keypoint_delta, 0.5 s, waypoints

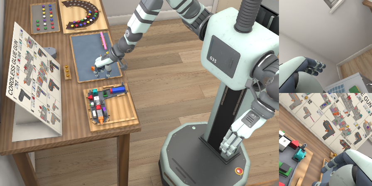R -119 1024 1052, -4 100 -3, -100 -4 5, 12, tips 13 21 105, 13 56 106, 6 36 59, -8 35 52. L 314 791 561, 0 100 0, 80 0 60, 81, tips 13 10 103, 18 -89 104, 3 -89 105, -11 -90 102. Base. Camera 1096, 3 73 68, 100 -4 0

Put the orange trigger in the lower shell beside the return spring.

R465499613501499493518502519t500501500i500500500m500500503r500499503 L499500501501500499501500499 B500500500
